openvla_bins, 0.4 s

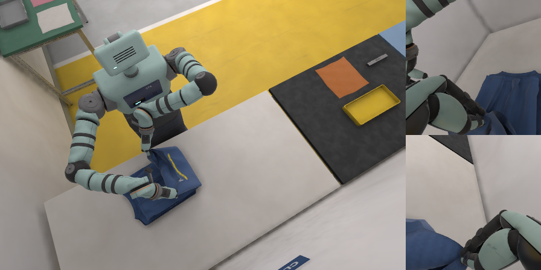R -137 259 944, -3 35 94, 98 19 -4, 0, tips 11 29 103, 17 32 101, 3 38 105. L -262 73 1021, -5 43 90, -5 -90 43, 0, tips 11 -34 104, 17 -43 106, 3 -46 104. Base. Camera 2051, -3 -36 -93

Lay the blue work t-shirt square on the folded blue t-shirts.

130 127 128 128 128 128 0 128 128 128 128 128 128 128 128 128 130 126 128 128 128 128 0 128 128 128 128 128 128 128 128 128 129 115 128
